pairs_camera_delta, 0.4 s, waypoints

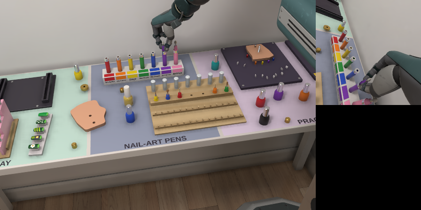R 19 -186 1030, 4 73 68, -75 -43 50, 0, tips 15 38 124, 16 57 125, 7 44 63. Base. Camera 674, -5 -73 -68

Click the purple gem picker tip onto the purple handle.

position x=+2 y=+10 z=+8 rotation rx=+0.0 ry=+0.1 rz=-0.1 thumb thumb_x=+3 thumb_y=+19 thumb_z=-8 index index_x=+3 index_y=-19 index_z=-8 middle middle_x=+0 middle_y=+1 middle_z=+0 | base forward=+0 left=+0 turn_left=+0.0
